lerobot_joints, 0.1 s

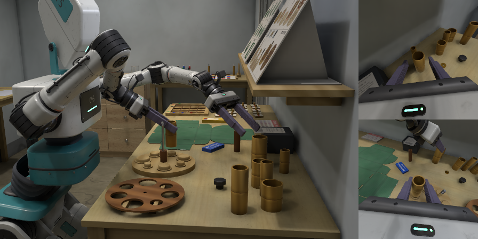R joints 130 2 -103 126 -115 82 121, 419 56 120, 80 14 -58, 17 -98 0, 39. L joints 103 30 -99 83 -96 36 21, 683 15 127, 63 -53 -57, -65 -76 0, 72. Torso joints 192. Base. Camera 579 -1248 458, -10 97 -23, 99 10 -2
{"right_j1.pos": 129.6, "right_j2.pos": 2.1, "right_j3.pos": -103.1, "right_j4.pos": 126.3, "right_j5.pos": -114.7, "right_j6.pos": 81.6, "right_j7.pos": 120.8, "right_grip.pos": 30, "left_j1.pos": 103.3, "left_j2.pos": 29.6, "left_j3.pos": -99.3, "left_j4.pos": 83.1, "left_j5.pos": -95.6, "left_j6.pos": 35.6, "left_j7.pos": 21.3, "left_grip.pos": 56, "t1.pos": 191.8, "forward.pos": 0.0, "left.pos": 0.0, "turn_left.pos": 0.0}

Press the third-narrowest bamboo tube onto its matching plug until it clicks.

{"right_j1.pos": 129.3, "right_j2.pos": 2.0, "right_j3.pos": -103.3, "right_j4.pos": 126.3, "right_j5.pos": -115.1, "right_j6.pos": 81.6, "right_j7.pos": 121.0, "right_grip.pos": 21, "left_j1.pos": 102.9, "left_j2.pos": 28.9, "left_j3.pos": -99.4, "left_j4.pos": 82.1, "left_j5.pos": -95.6, "left_j6.pos": 35.3, "left_j7.pos": 21.1, "left_grip.pos": 56, "t1.pos": 191.7, "forward.pos": 0.0, "left.pos": 0.0, "turn_left.pos": 0.0}
